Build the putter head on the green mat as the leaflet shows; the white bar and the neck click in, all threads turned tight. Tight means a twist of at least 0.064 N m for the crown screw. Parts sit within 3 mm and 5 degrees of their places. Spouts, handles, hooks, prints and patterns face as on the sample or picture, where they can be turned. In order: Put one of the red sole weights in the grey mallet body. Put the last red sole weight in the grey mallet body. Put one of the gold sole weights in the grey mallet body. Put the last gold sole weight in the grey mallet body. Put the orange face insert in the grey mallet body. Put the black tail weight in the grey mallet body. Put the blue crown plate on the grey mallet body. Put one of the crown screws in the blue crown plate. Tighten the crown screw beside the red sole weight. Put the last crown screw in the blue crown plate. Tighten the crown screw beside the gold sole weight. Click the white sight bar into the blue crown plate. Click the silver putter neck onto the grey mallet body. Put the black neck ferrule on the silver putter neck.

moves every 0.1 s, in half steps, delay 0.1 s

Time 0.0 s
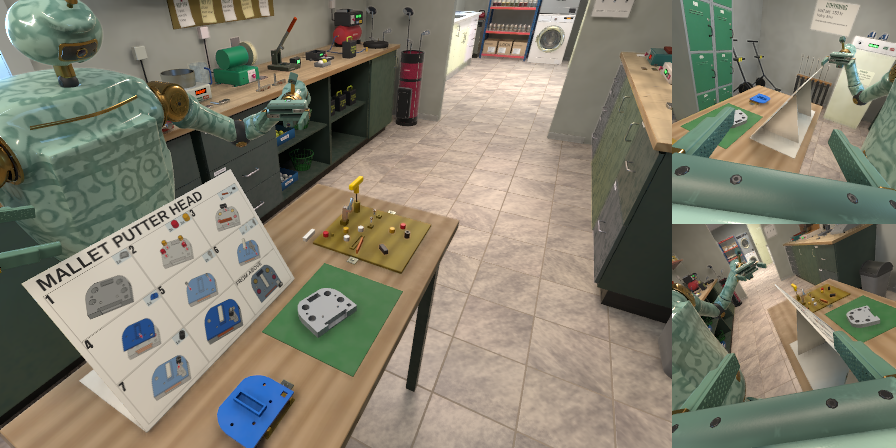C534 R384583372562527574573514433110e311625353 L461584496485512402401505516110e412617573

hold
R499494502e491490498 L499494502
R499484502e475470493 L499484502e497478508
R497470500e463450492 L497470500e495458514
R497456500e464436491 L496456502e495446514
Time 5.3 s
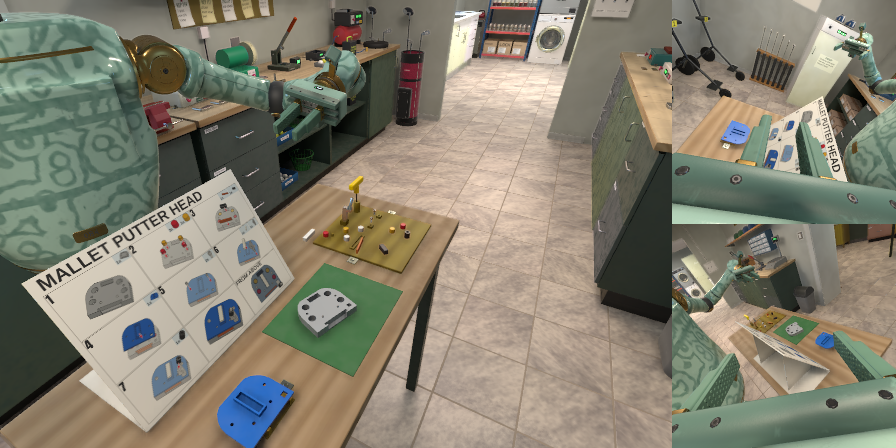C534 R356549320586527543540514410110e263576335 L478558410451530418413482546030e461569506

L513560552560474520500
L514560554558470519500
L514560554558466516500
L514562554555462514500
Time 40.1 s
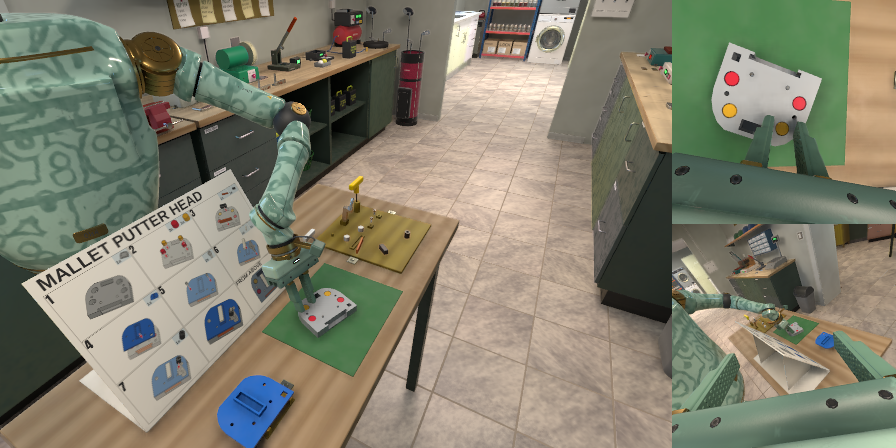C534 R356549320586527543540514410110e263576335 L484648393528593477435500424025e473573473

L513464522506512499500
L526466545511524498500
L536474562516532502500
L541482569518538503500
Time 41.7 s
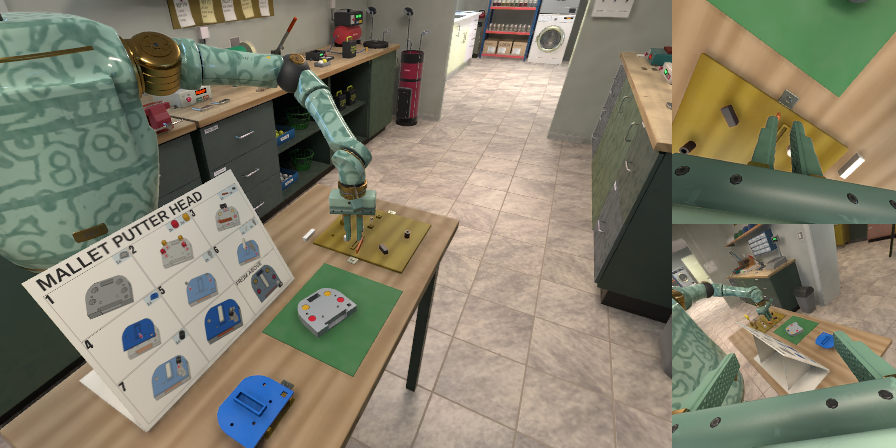C534 R356549320586527543540514410110e263576336 L513641445503600496402504518017e473551497

L519526537505522504500
L508528513
L500518503
hold
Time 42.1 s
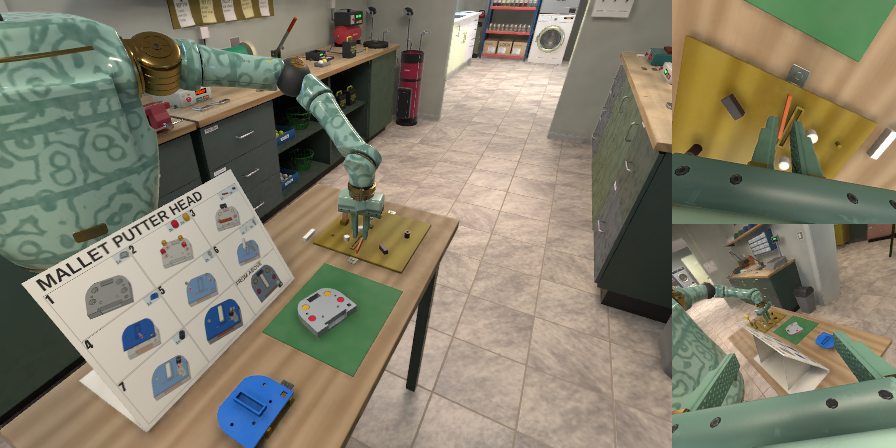C534 R356549320586527543540514410110e263576336 L517646452501600499405501530017e473552496

hold
hold
L498510499
L498522499503500500500
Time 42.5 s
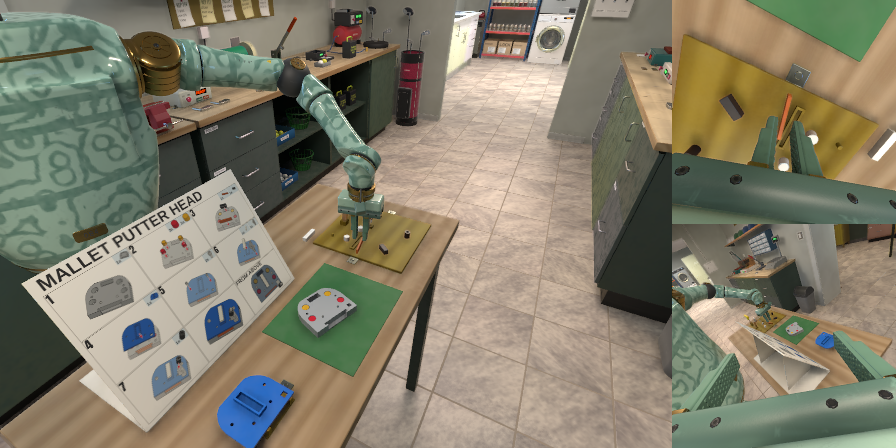C534 R356549320586527543540514410110e263576336 L516647452501600499405501530017e473553496

L500524500
L500518500
L498510499
L499504502
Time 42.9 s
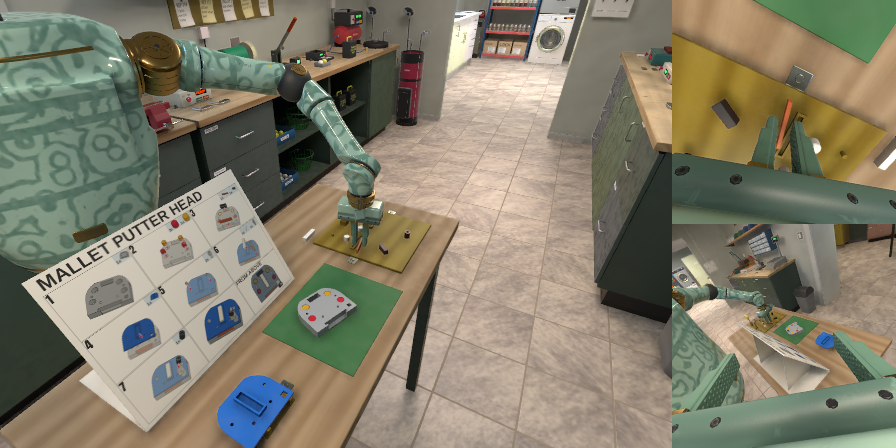C534 R356549320586527543540514410110e263576336 L516651452501600500405501530017e474555494

hold
hold
L500498500500500500484
hold
hold
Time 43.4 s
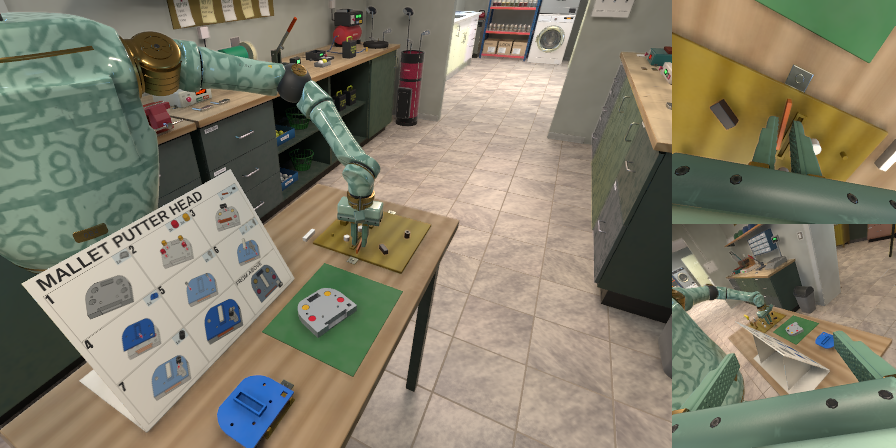C534 R356549320586527543540514410110e263576336 L516652452501600500405501530005e474556494

hold
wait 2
L500488500
L500474497500502500500
L495462474498506499500
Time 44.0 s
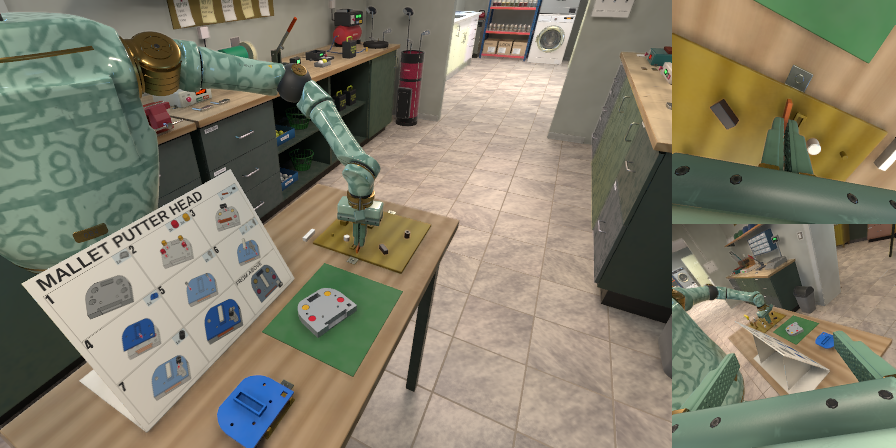C534 R356549320586527543540514410110e263576336 L516651452501600500405501530004e473555494

L486460446496512499500
L478468423496518499500
L475476408496522499500
L475482401497522498500
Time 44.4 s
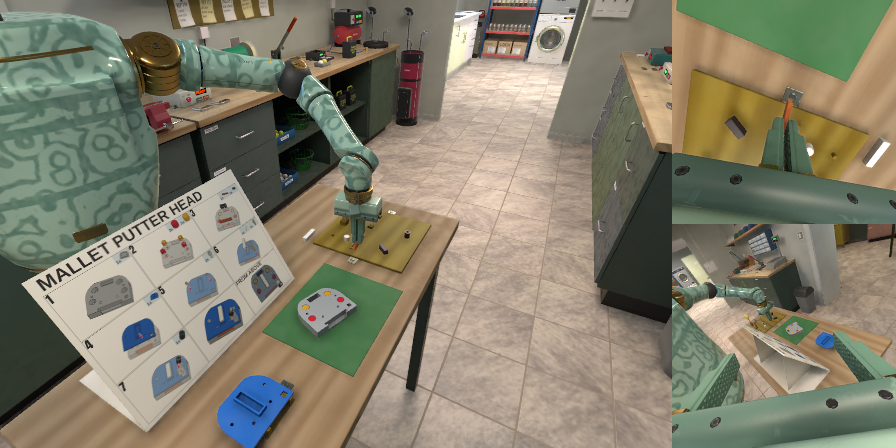C534 R356549320586527543540514410110e263576336 L514643442502600498407503538004e474553493

L475484401497522498500
L474488402495524496500e515510444
L474492402495524496500
L474496402495524496500
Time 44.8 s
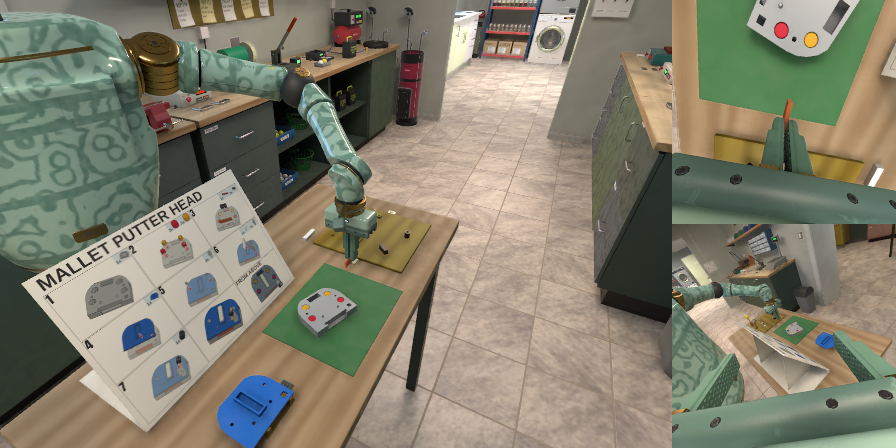C534 R356549320586527543540514410110e263576336 L509640421503600495415505553004e477556483

L474502402495522496500
L474504402495522496500
L474508405495522496500
L477514417497520498500
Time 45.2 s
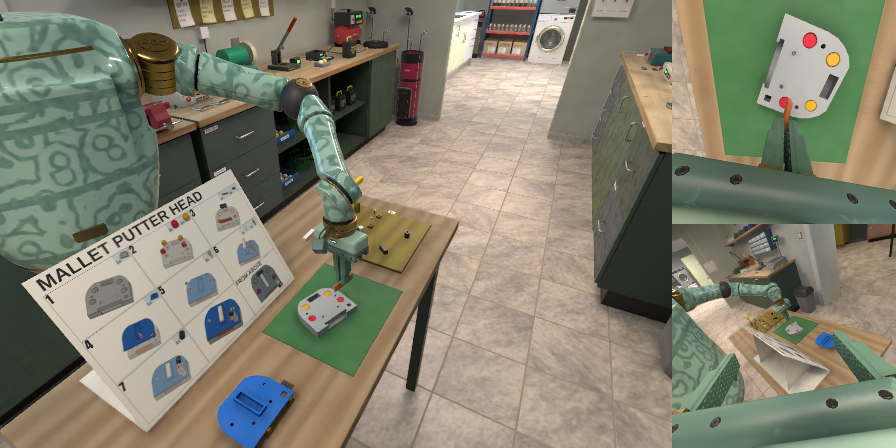C534 R356549320586527543540514410110e263576336 L503640400505600492426509566004e479560468

L482520434497516498500
L489524464
L496524489
L500516500498500499500
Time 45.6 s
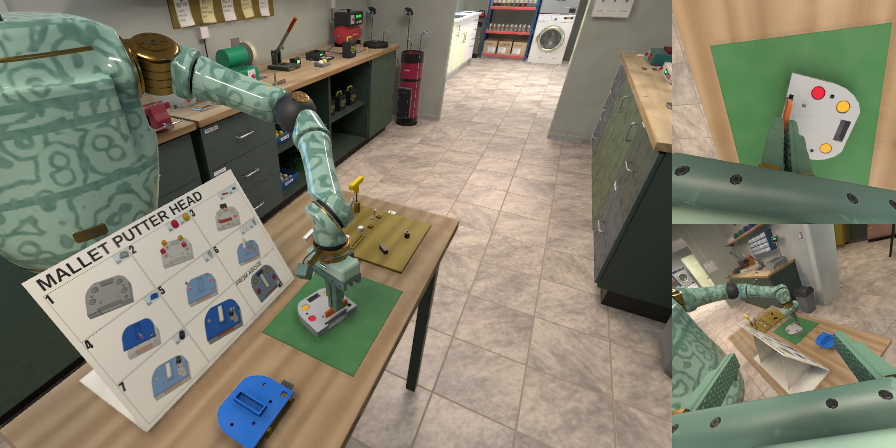C534 R356549320586527543540514410110e263576336 L500644386505599490434511574004e477564456

L499506502
hold
hold
L499504502
